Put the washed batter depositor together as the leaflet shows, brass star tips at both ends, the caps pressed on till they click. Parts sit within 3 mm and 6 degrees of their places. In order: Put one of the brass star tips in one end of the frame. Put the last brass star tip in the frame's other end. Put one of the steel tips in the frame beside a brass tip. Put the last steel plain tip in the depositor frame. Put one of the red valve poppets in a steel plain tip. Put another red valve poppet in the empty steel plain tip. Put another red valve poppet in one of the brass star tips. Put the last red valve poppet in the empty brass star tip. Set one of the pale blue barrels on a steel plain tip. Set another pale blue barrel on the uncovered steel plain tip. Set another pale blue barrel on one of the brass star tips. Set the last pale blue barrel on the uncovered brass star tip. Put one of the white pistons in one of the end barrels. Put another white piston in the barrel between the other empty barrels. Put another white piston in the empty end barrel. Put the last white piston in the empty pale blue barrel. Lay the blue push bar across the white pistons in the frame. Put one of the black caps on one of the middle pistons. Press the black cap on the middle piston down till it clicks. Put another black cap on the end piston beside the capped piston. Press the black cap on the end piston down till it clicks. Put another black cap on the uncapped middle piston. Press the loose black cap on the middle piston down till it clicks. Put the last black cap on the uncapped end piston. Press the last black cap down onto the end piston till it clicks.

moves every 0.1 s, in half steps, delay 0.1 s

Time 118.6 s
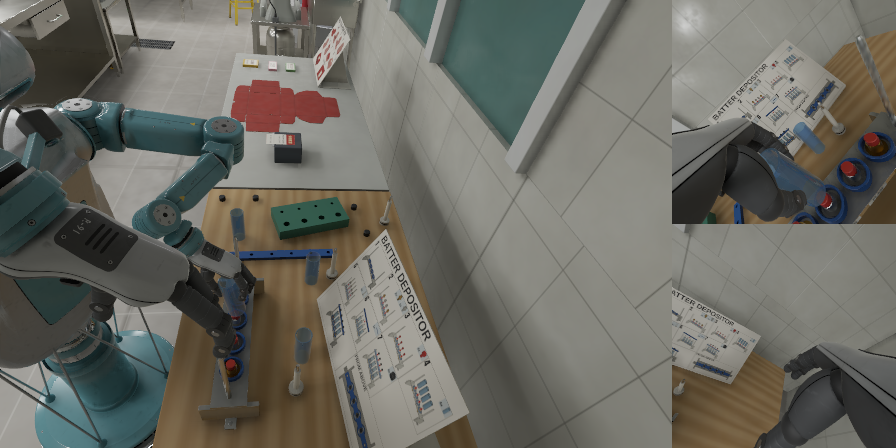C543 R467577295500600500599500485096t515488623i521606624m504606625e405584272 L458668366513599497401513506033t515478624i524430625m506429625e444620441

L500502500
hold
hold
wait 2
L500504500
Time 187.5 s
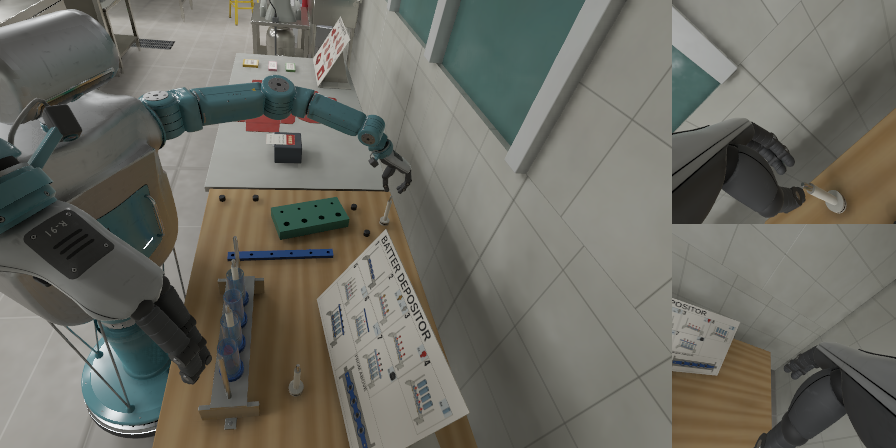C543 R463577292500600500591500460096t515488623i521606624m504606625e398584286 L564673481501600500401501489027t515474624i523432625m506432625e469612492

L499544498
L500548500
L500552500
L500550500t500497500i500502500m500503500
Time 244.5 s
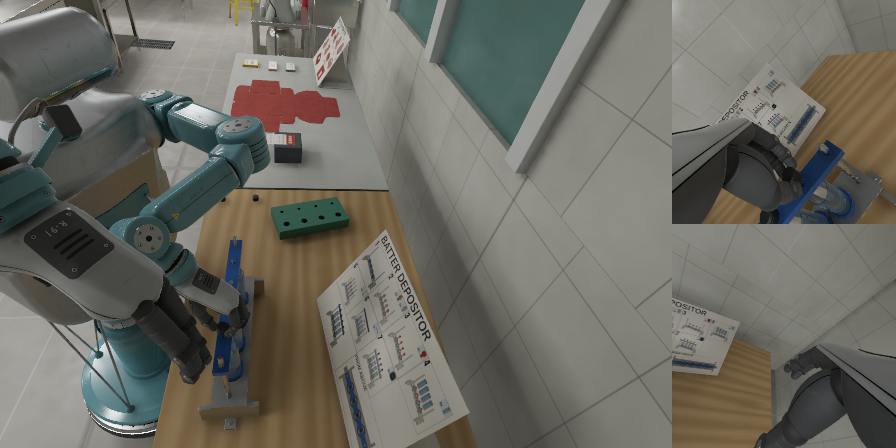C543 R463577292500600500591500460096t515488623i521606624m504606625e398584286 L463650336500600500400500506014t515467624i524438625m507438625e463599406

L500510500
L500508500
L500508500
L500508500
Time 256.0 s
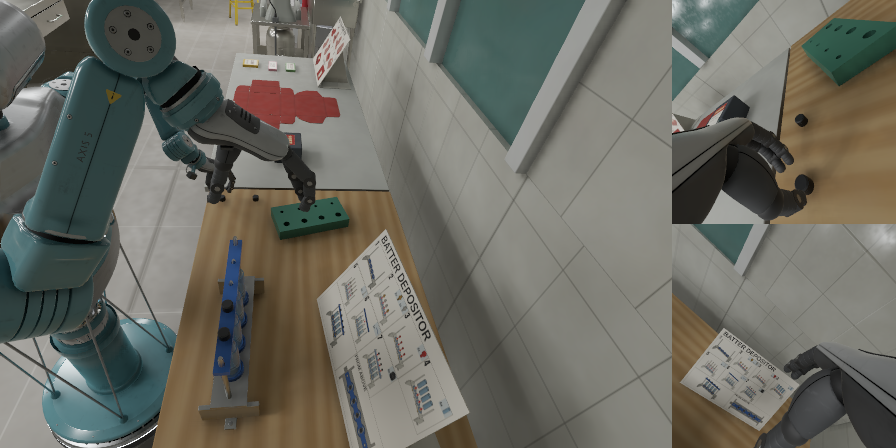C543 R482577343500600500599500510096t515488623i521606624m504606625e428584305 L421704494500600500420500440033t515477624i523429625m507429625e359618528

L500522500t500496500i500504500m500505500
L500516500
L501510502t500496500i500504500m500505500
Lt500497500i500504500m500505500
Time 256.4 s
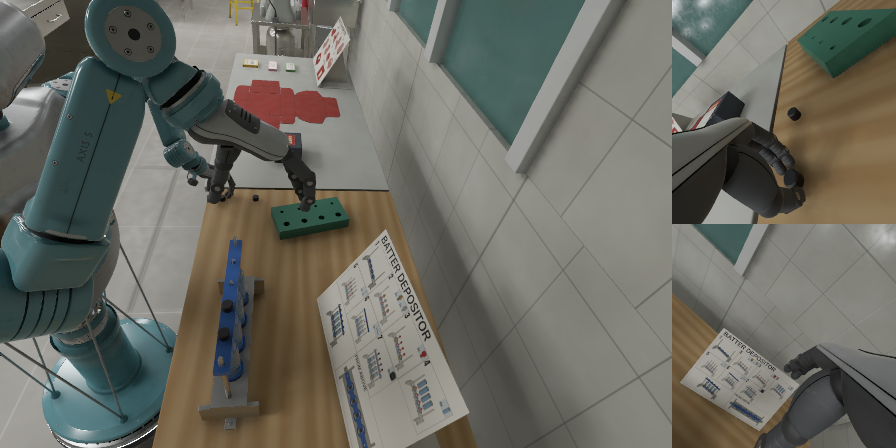C543 R482577343500600500599500510096t515488623i521606624m504606625e428584305 L421708494500600500420500440026t515474624i523433625m507434625e362620527

Lt500497500i500504500m500505500
Lt500497500i500504500m500505500
Lt500496500i500504500m500505500
Lt500501500i500504500m500505500
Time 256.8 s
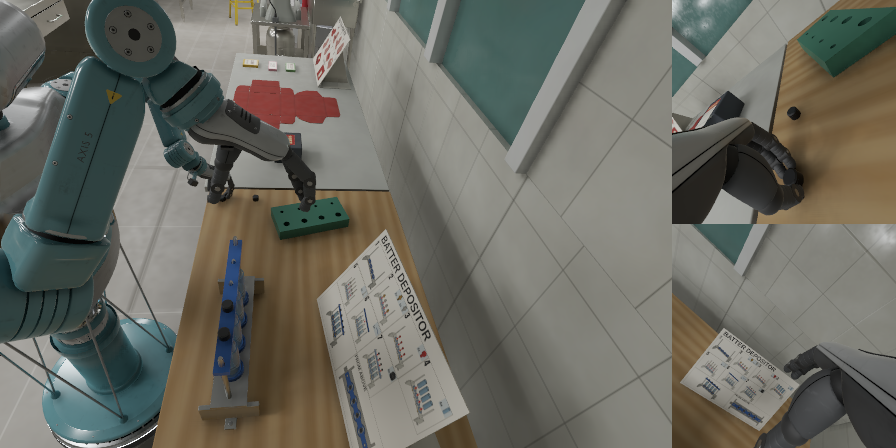C543 R482577343500600500599500510096t515488623i521606624m504606625e428584305 L421708494500600500420500440018t516471624i523437625m507439626e362620527

L500498500t500499500i501500500m500501500
L500494500t500494498i500501499m500502498
L500486500t501487497i499502499m499503498
L500480500t501486496i499505498m499505497
L500472500m499506498
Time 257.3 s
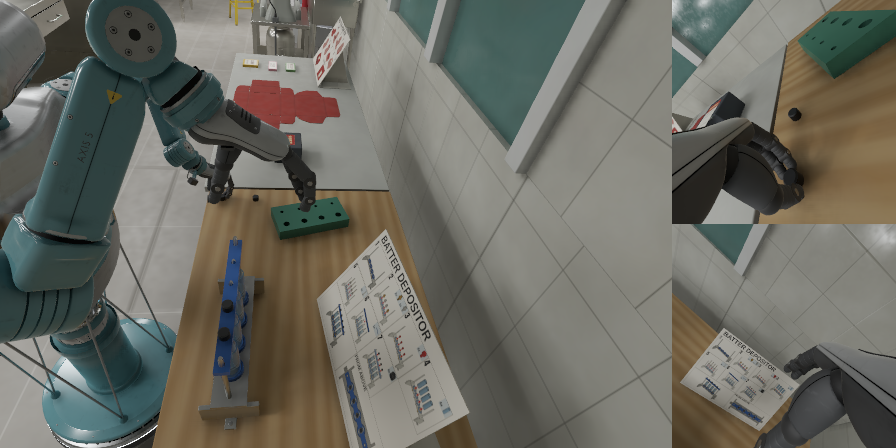C543 R482577343500600500599500510096t515488623i521606624m504606625e428584305 L421707494500600500420500440016t516470624i524438625m507440625e361620527

L500470500t500489497i499507498
L500480500
L500492500
hold
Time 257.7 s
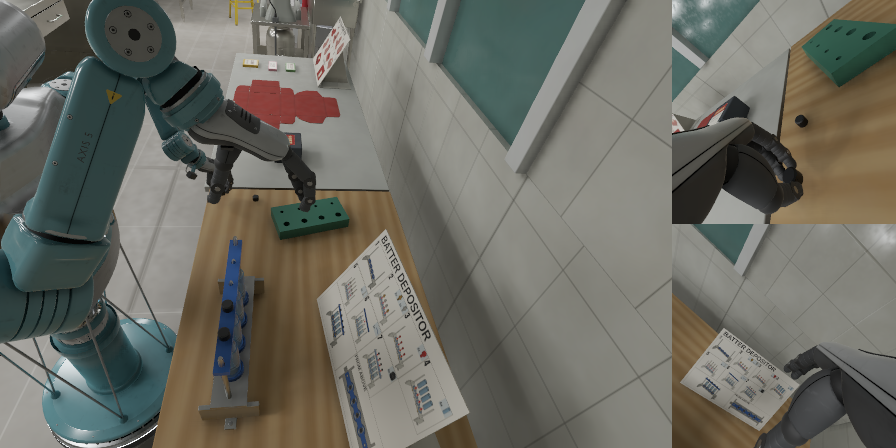C543 R482577343500600500599500510096t515488623i521606624m504606625e428584305 L421702494500600500420500440014t516468624i524439625m506441625e358618528

hold
hold
L520494488
L543488476
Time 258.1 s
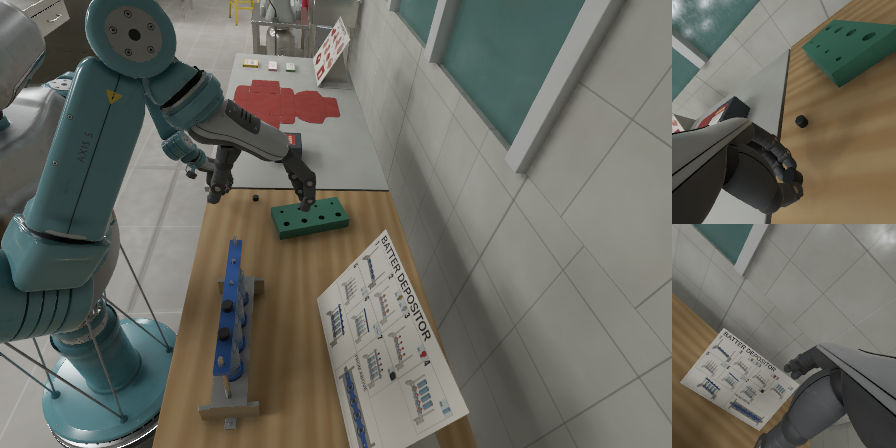C543 R482577343500600500599500510096t515488623i521606624m504606625e428584305 L421701494500600500420500440014t516469624i524439625m506441625e358618528

L568482462
L584478452500502500500
L595476445500506500500e603494467
L597476444500506500500
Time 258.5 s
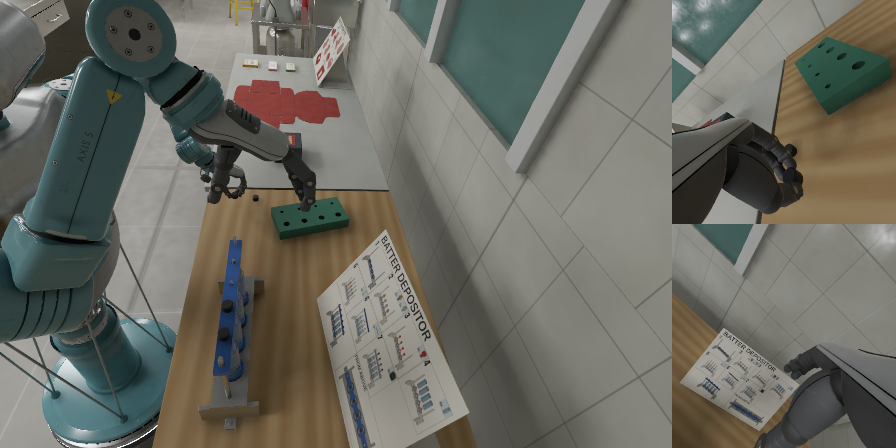C543 R482577343500600500600500510096t515488623i521606624m504606625e428584305 L436697485500600500419500441014t516469624i524439625m506441625e373619525

L599476446500506500500
L599478444500506500500
L598478442500508500500e581492447
L596478442499510498500e575488442
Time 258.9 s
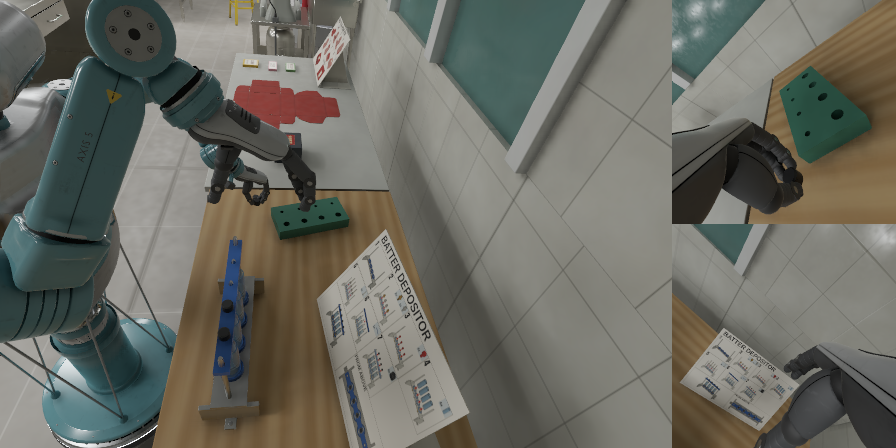C543 R482577343500600500600500510096t515488623i521606624m504606625e428584305 L457693474499600500417499445014t516469624i524439625m506441625e393618516

L593474437499510498500
L587472432500510500500
L579468424500510500500t499489497
L571464418499512498500
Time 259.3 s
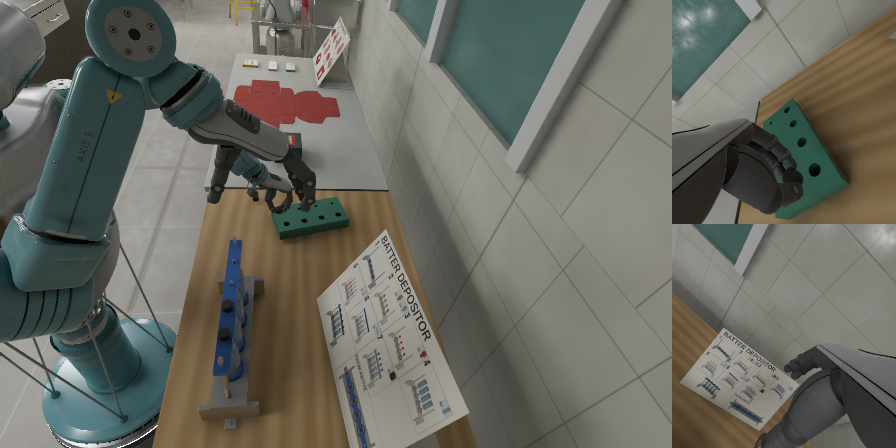C543 R482577343500600500600500510096t515488623i521606624m504606625e428584305 L476687460499600500413499451014t516469624i524439625m506441625e408616503

L559460411499512498500e549484428
L547458406499512498500e544480426
L533456400501512498500e536482428
L519454397499512498500e532484429
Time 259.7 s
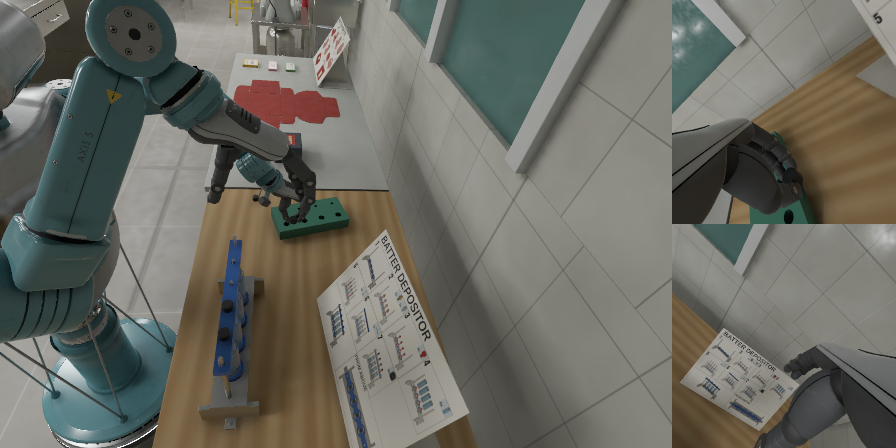C543 R482577343500600500600500510096t515488623i521606624m504606625e428584305 L487679441499600500409499459014t515469624i524439625m506441625e418613488

L505454397500514500500e526480435
L495454398500514500500e520478436
L482452397500514500500e516476438
L474452399500512500500
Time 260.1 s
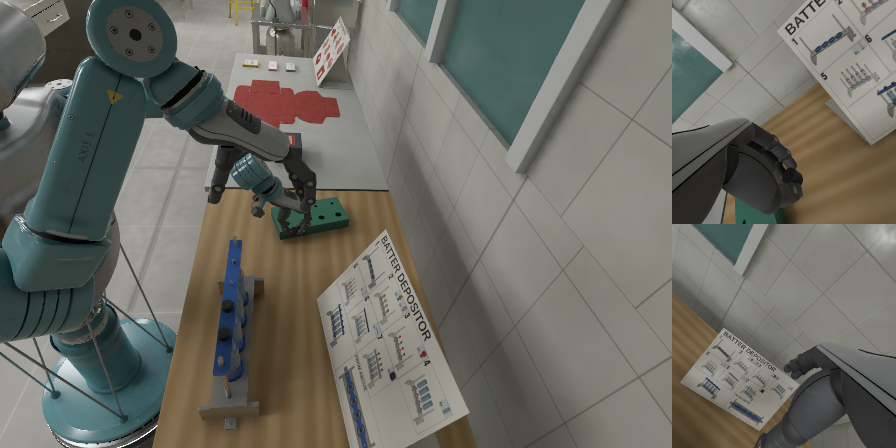C543 R482577343500600500599500510096t515488623i521606624m504606625e428584305 L488669419500600500405500468014t515469624i524439625m506441625e424609474

L467454401500512500500
L465454402500512500500
L460456401500514500500
L458458402500512500500
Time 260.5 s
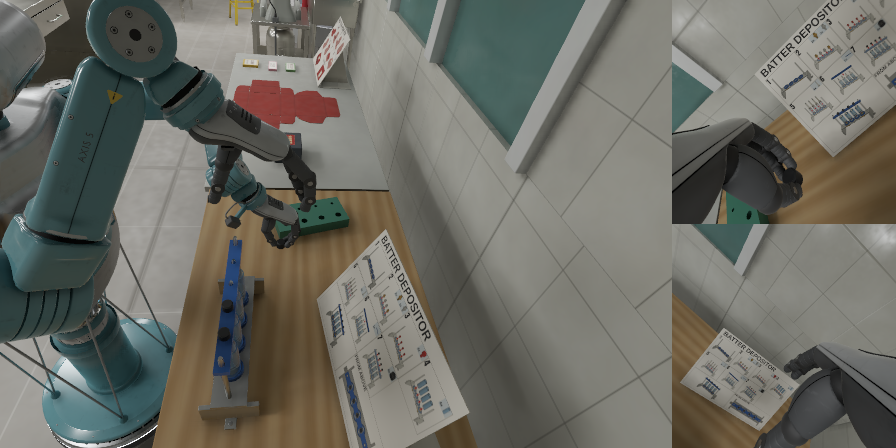C543 R482577343500600500599500510096t515488623i521606624m504606625e428584305 L481660399500600500403500476014t515469624i524439625m506441625e426604461

L454460403498510501500
L451462404498510501500e496492433
L445468407500510500500
L443476414500508500500
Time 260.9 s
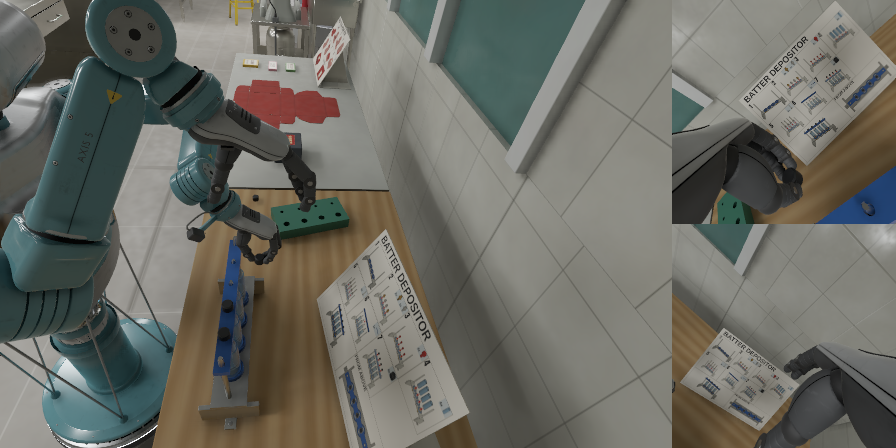C543 R482577343500600500600500510096t515488623i521606624m504606625e428584305 L471651378499600500401499484014t515469624i524439625m506441625e426601447

L447488436500506500500
L453500459500504500500
L472504481
hold
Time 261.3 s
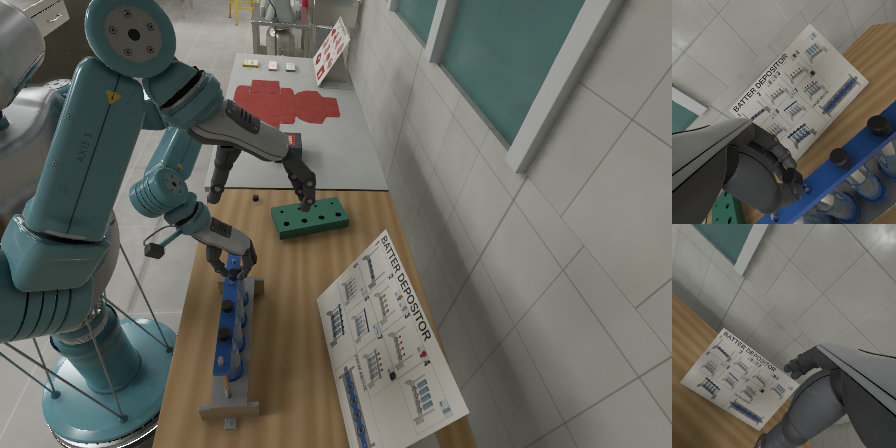C543 R482577343500600500599500510096t515488623i521606624m504606625e428584305 L461649366500600500401500488014t515469624i524439625m506441625e424600436

hold
hold
L498504501
L498508501
L498510501
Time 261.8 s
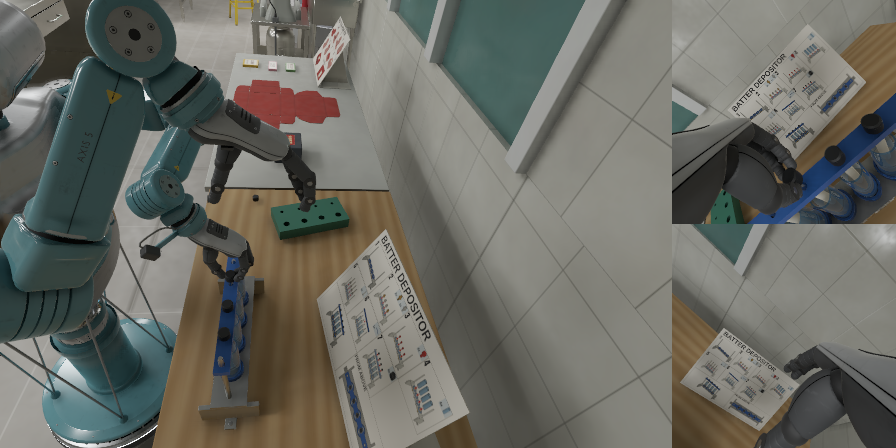C543 R482577343500600500599500510096t515488623i521606624m504606625e428584305 L460650366499600500401499488014t515469624i524439625m506441625e424601435

L498510501
L498510501
L498510501
L500508500
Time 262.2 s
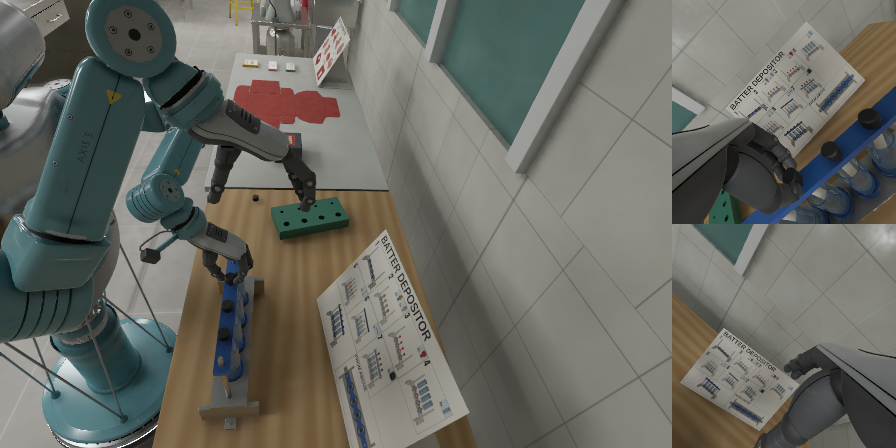C543 R482577343500600500599500510096t515488623i521606624m504606625e428584305 L460652366499600500401499488014t515469624i524439625m506441625e424602436

L500508500
L500506500
hold
hold
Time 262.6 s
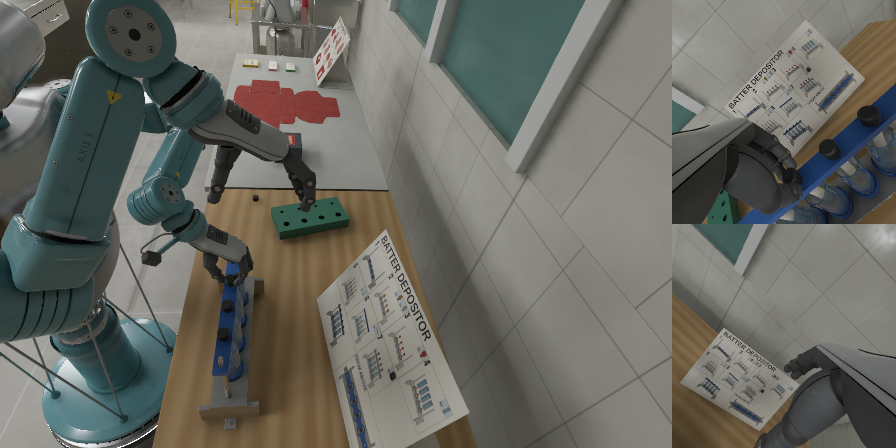C543 R482577343500600500599500510096t515488623i521606624m504606625e428584305 L460653366499600500401499488014t515469624i524439625m506441625e424603436

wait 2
L500504500t501490497m500506497
L500506500t501492498i499504499m500505498
L500506500t500497499i500502499m500502499
Lt499500500i500499500m500499500
Lt499501500i500499500m500498500
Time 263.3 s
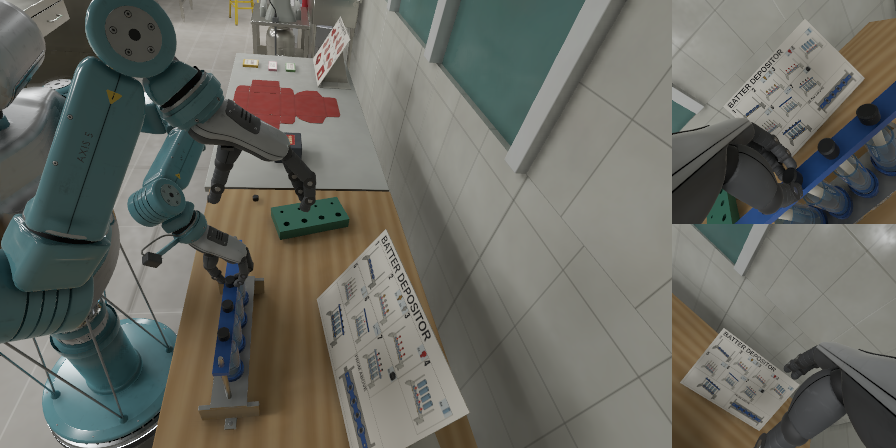C543 R482577343500600500599500510096t515488623i521606624m504606625e428584305 L460654366499600500401499488014t515469624i524439625m506441625e425603436

Lt500502500i500498500m500498500
Lt500502500i500497500m500498500
Lt500503500i500496500m500496500
Li500497500m500497500
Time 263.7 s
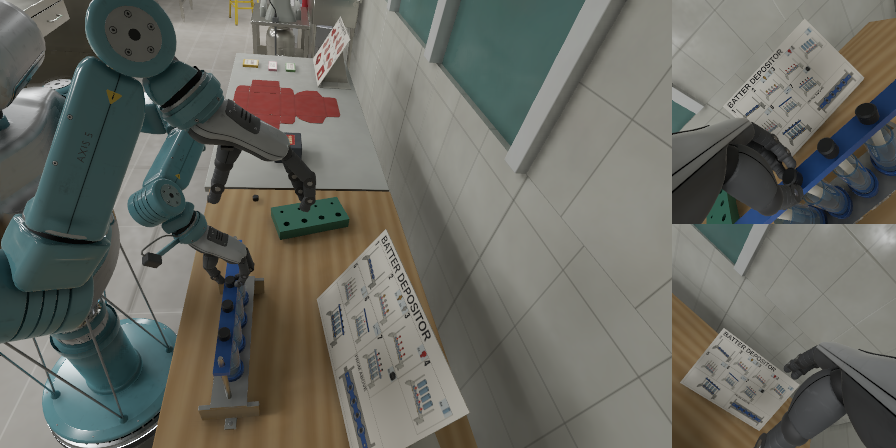C543 R482577343500600500599500510096t515488623i521606624m504606625e428584305 L460654366499600500401499488019t515471624i524437625m506439625e425603436

Lt500501500m500495500
hold
L500498500t501500500i500499500
L502484501
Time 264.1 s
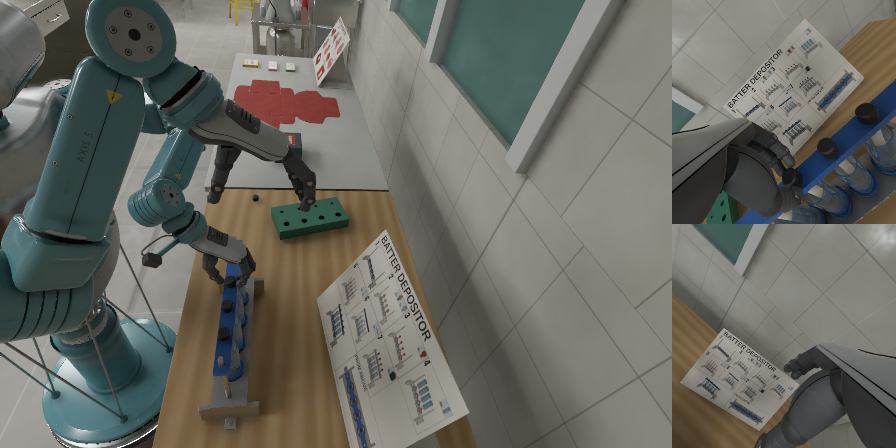C543 R482577343500600500599500510096t515488623i521606624m504606625e428584305 L460654366499600500401499488025t514473624i524434625m506434625e425603436

L507472502
L521476502
L532488504t500501500
L525500501
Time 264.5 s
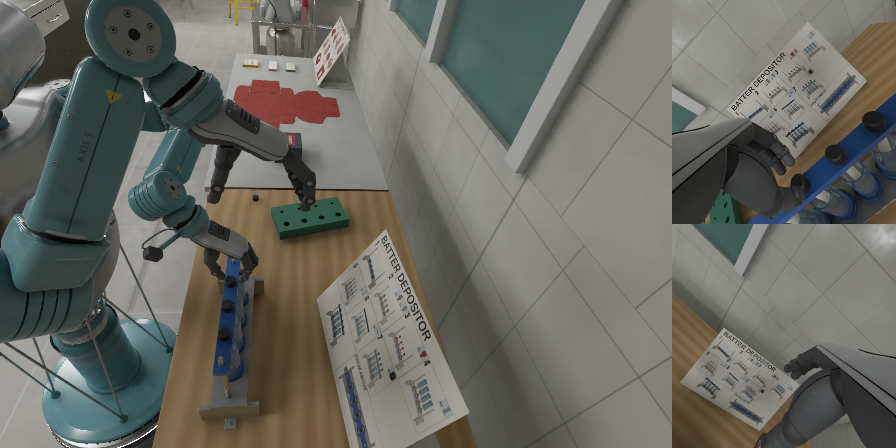C543 R482577343500600500599500510096t515488623i521606624m504606625e428584305 L462650366499600500401499488025t515473624i524433625m506433625e424602436

L511506501m501500500
L500510500
L498514501
L500518500e500502500
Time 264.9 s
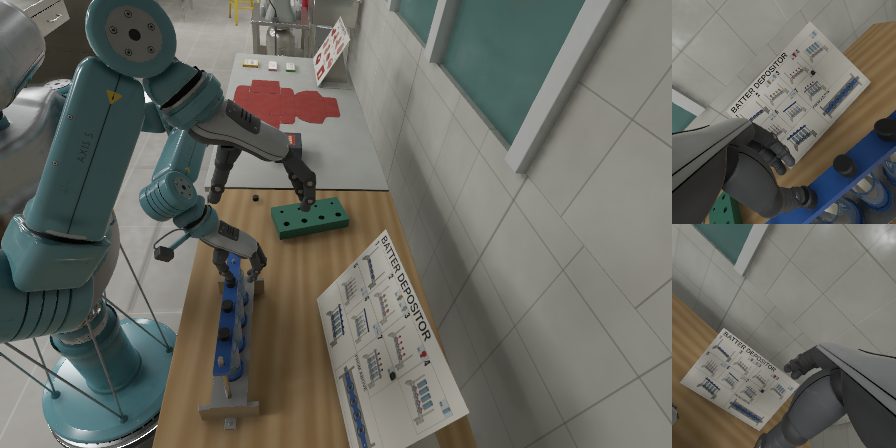C543 R482577343500600500599500510096t515488623i521606624m504606625e428584305 L465651366499600500401499488026t515474624i524433625m507433625e424602435

L500522500t500501501
hold
L500520500
Lt500503502
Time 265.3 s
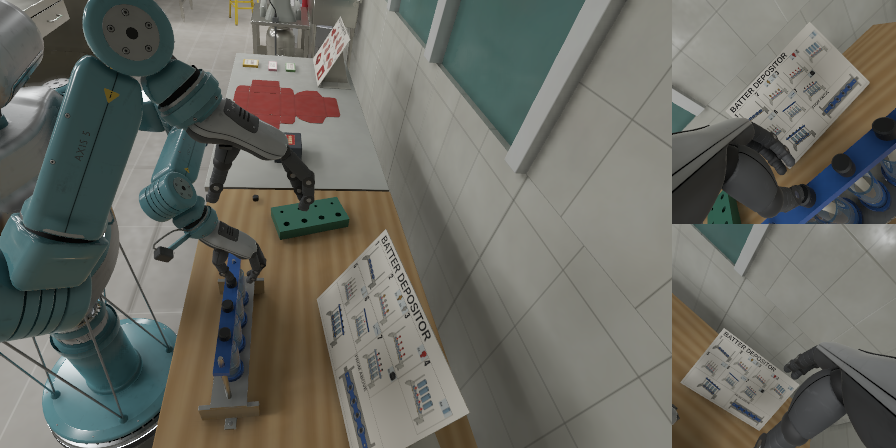C543 R481577343500600500599500510096t515488623i521606624m504606625e428584305 L465651366499600499401499488024t515472623i524433625m507433625e424602436

hold
Lt500504502
L501520502
L499516502
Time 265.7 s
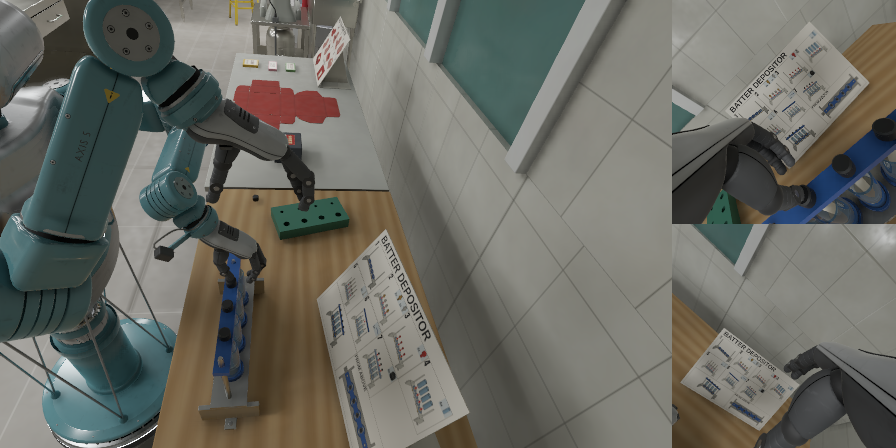C543 R481577343500600500600500510096t515488623i521606624m504606625e428584305 L465651366499600499401499488024t515472625i524433625m507433625e424602436

L499502504t501504501
L500478508t500504501
L503460524t500507500i500496500m500496500
L503458547t500503499
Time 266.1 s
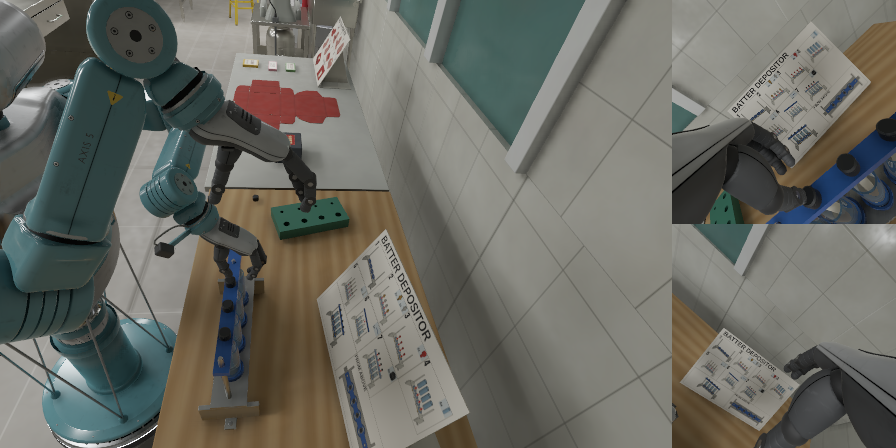C543 R482577343500600500599500510096t515488623i521606624m504606625e428584305 L465648368499600500401499488028t515476626i524433625m507433625e424601436

L506474575t500501499
L510492597e506488596
L511508609500500500500
L510518613
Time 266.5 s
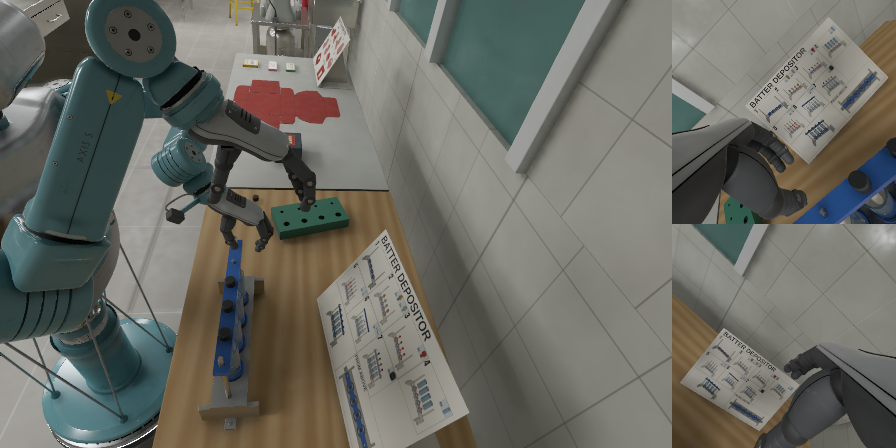C543 R482577343500600501599500510096t515488623i521606624m504606625e428584305 L466644384500600500401500488034t515478625i524429625m507429625e426598451

L510524613
L510530611
L507534610e473516599
L503538609e466518596
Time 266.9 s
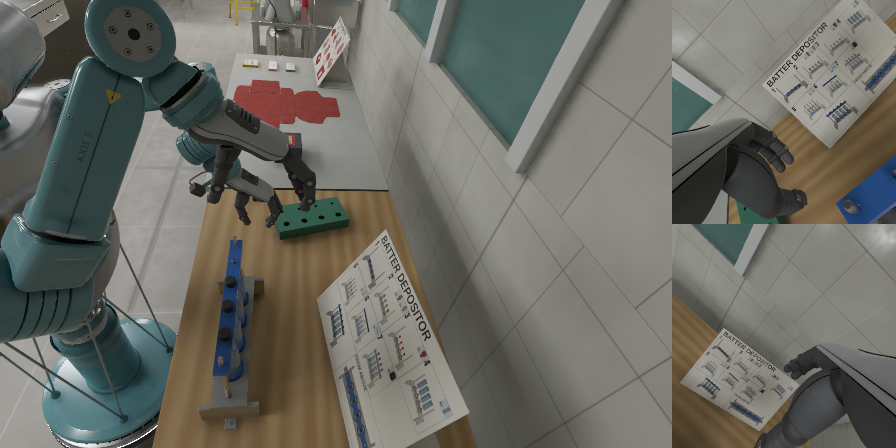C543 R482577343500600501599500510096t515488623i521606624m504606625e428584305 L468649408500600500401500488034t515478625i524429625m507429625e423601473

L498540606e461520592
L494544605
L489546605
L485550604
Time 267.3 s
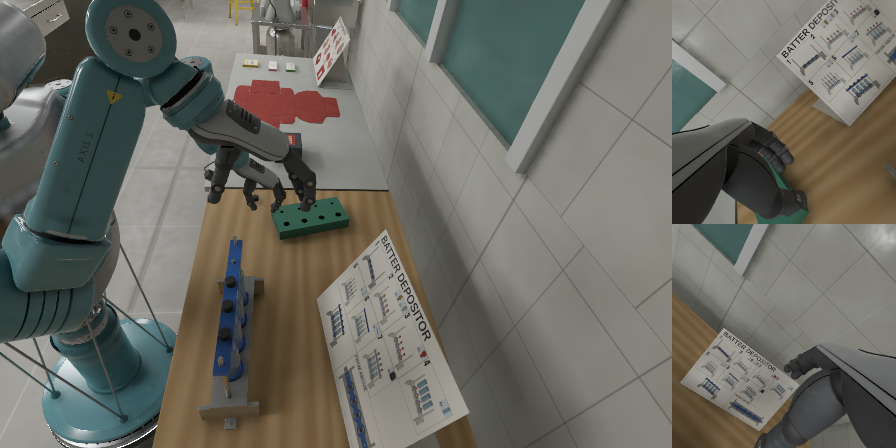C543 R482577343500600501599500510096t515488623i521606624m504606625e428584305 L468658430500600500401500488034t515478625i524429625m507429625e415605493

L480554599e437526573
L477556596e434522568
L472558593e428524563
L465562593e425526558
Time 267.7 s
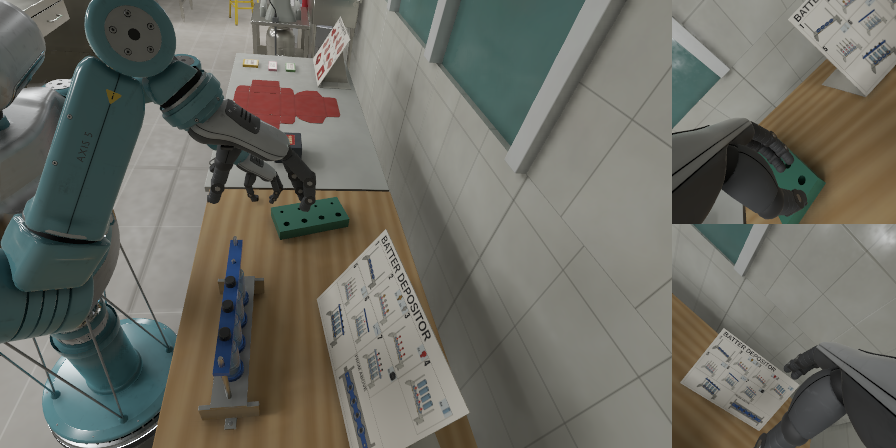C543 R482577343500600501599500510096t515488623i521606624m504606625e428584305 L463669451500600500401500488034t515478625i524429625m507429625e402611509

L463562591e423522550
L462564589
L464562589
L465562591
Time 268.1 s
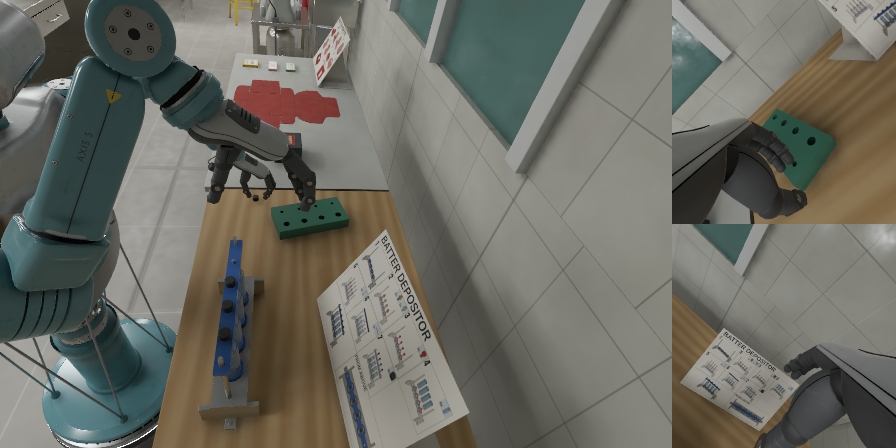C543 R482577343500600500599500510096t515488623i521606624m504606625e428584305 L455682470500600500401500488034t515478625i524429625m507429625e386616520

L470558593
L474554594
L483542588
L493528572
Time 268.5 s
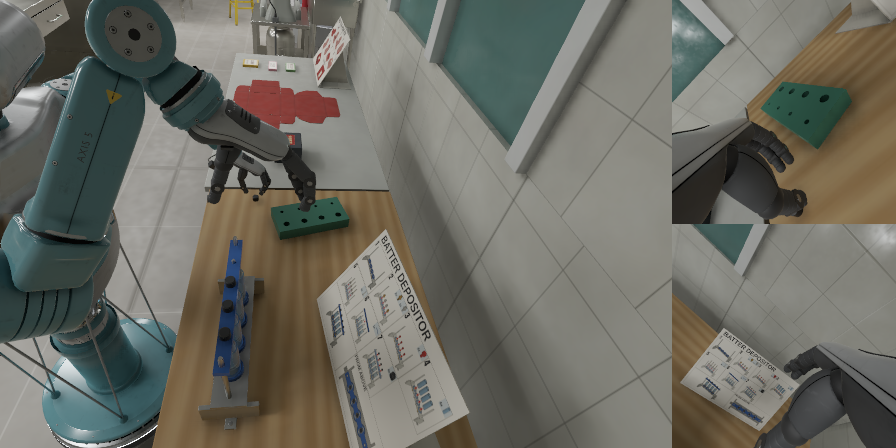C543 R482577343500600500599500510096t515488623i521606624m504606625e428584305 L449694490500600500401500488034t515478625i524429625m507429625e371619526

L501514548
L502506522
hold
hold
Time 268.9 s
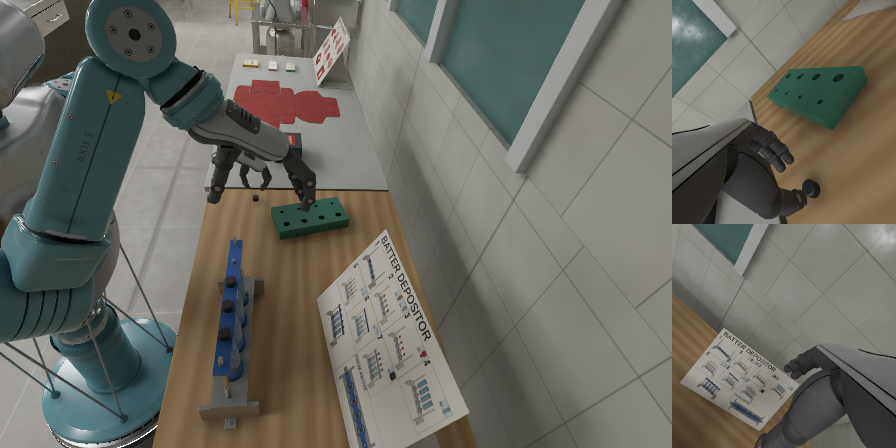C543 R482577343500600500599500510096t515488623i521606624m504606625e428584305 L449697498500600500401500488034t515478625i524429625m507429625e366619527

hold
hold
hold
L499502498
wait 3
L500526500
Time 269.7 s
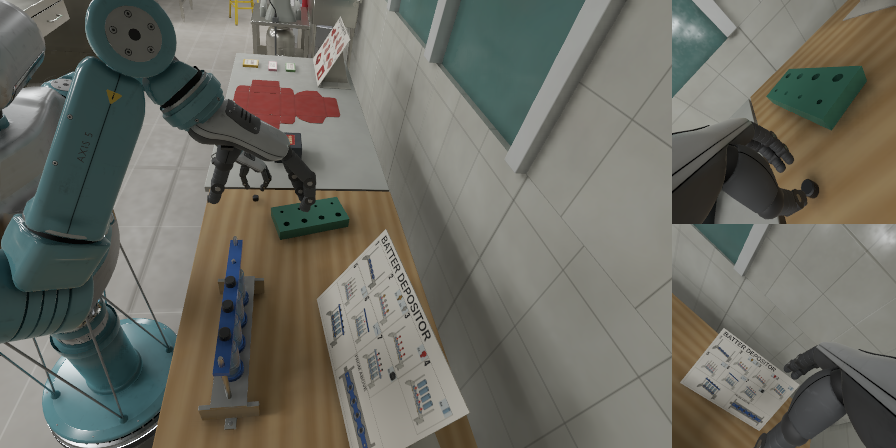C543 R482577343500600500599500510096t515488623i521606624m504606625e428584305 L449697498500600500401500488034t515478625i524429625m507429625e366619527

L500550500
L500550500e519512495
L500534500t500496500i500502501m500503500e515506496
L501522502t500493500i500504501m500505500
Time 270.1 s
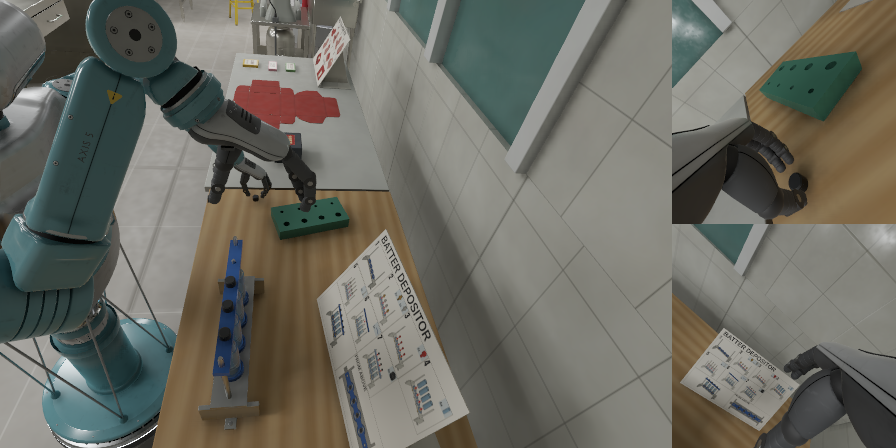C543 R482577343500600500599500510096t515488623i521606624m504606625e428584305 L449705498499600500401499488034t515478625i524429625m507429625e369621526

L500516500i500504500m500505500
L500508500t500494500i500507500m500505500
Lt500495500i500507500m500505500
Lt500495500i500506500m500505500
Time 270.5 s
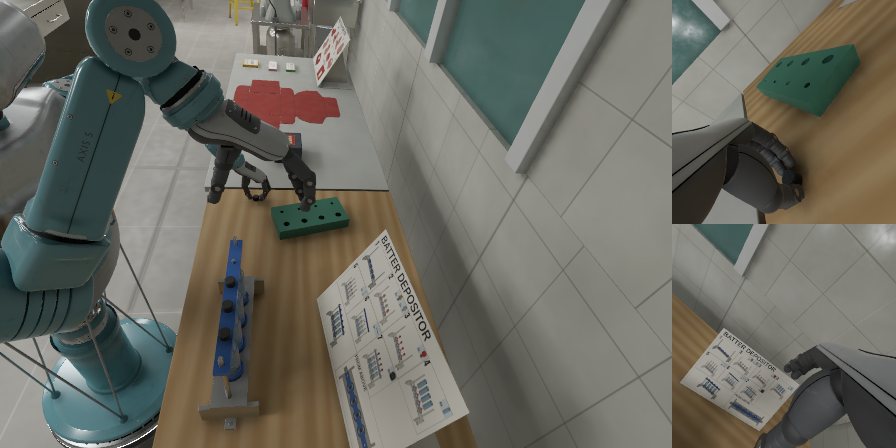C543 R482577343500600500599500510096t515488623i521606624m504606625e428584305 L449708498500600500401500488021t515470625i524435626m507435625e370622525

Lt500495500i500507500m500506500
Lt500500499m500500499
Lt500494498i499503499m499503499
Lt501488496i499504498m499504498
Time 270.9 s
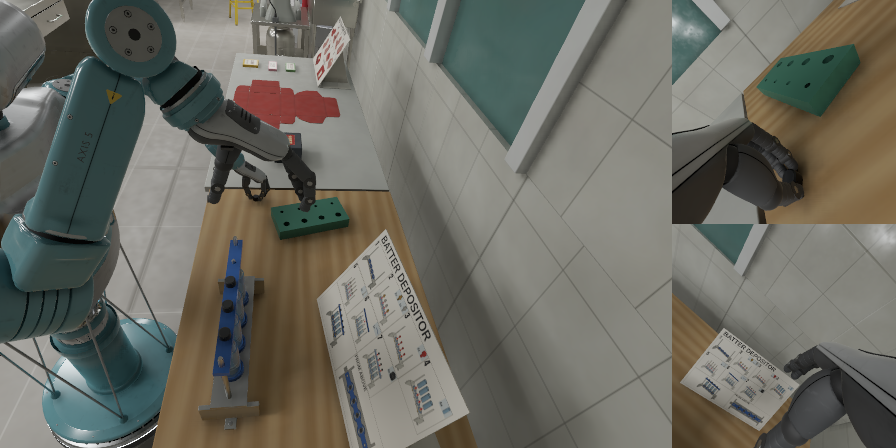C543 R482577343500600500599500510096t515488623i521606624m504606625e428584305 L449708498500600500401500488016t515470625i524440626m507437626e370622525

L500496500t501485496i499504498m499506498
L500488500t501489497m500504498
L500478500m500505498
L500472500t501491498
